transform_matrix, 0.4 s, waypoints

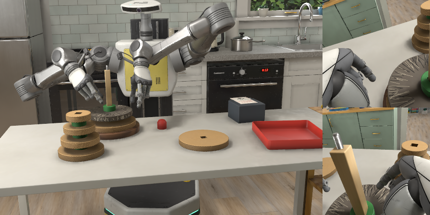R 570 -126 917, -14 63 -77, 98 20 -1, 51, tips 11 5 134, 16 97 136, 7 47 80, -11 44 71. L 532 1 890, 13 -24 -96, -89 -46 -1, 52, tips 11 -4 134, 16 -98 135, 7 -47 80, -11 -43 71. Base. Camera 1946 226 1240, -96 -8 -25, -8 100 -2
right matrix: -0.143 0.980 -0.137 0.570 0.755 0.197 0.625 -0.126 0.640 -0.014 -0.768 0.917; gripper: 0.051; thumb: 0.011 0.005 0.134; index: 0.016 0.097 0.136; middle: 0.007 0.047 0.080; ring: -0.011 0.044 0.071
left matrix: 0.439 -0.889 0.127 0.532 -0.858 -0.457 -0.236 0.001 0.268 -0.005 -0.964 0.890; gripper: 0.052; thumb: 0.011 -0.004 0.134; index: 0.016 -0.098 0.135; middle: 0.007 -0.047 0.080; ring: -0.011 -0.043 0.071
base: 0.000 0.000 0.000

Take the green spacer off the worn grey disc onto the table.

right matrix: -0.142 0.980 -0.137 0.570 0.755 0.197 0.625 -0.126 0.640 -0.015 -0.768 0.917; gripper: 0.052; thumb: 0.011 0.004 0.134; index: 0.016 0.098 0.136
left matrix: 0.461 -0.880 0.117 0.518 -0.851 -0.476 -0.221 0.000 0.250 0.003 -0.968 0.887; thumb: 0.011 -0.005 0.134; index: 0.015 -0.097 0.135
